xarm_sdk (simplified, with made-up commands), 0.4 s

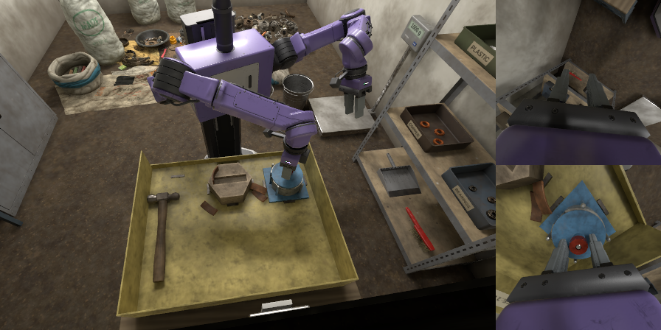R 515 11 97, 0 0 -100, -65 76 0, 41. L 457 297 187, 42 5 -91, -91 6 -42, 35. Base. Camera 835 -302 756, -50 25 -83, 45 89 0
right.set_servo_cartesian([514.7, 11.0, 97.0, 179.9, 0.1, -139.3])
right.set_gripper_position(367)
left.set_servo_cartesian([457.2, 296.7, 187.0, -155.4, 4.2, -91.8])
left.set_gripper_position(320)
base.move(0.0, 0.0, 0.0)

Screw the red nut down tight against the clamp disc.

right.set_servo_cartesian([515.6, 10.9, 96.9, 180.2, 0.3, -84.1])
left.set_servo_cartesian([457.2, 296.4, 187.2, -155.4, 4.3, -91.8])
